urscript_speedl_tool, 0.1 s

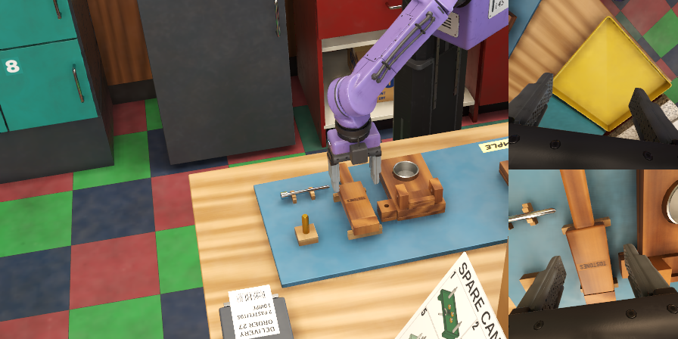R 101 1146 1299, 1 100 0, 98 -1 18, 72. L 696 964 1498, 0 100 0, 76 0 65, 94. Base. Camera 2114, -6 65 76, 100 9 0

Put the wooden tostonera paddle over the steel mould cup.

speedl(in_tool([0.000, 0.000, 0.000, 0.00, 0.01, 0.02]), a=5) # right
rq_move(59) # right
speedl(in_tool([0.000, 0.000, 0.000, 0.00, 0.00, 0.00]), a=5) # left
rq_move(0) # left
set_base([0.000, 0.000, 0.00])
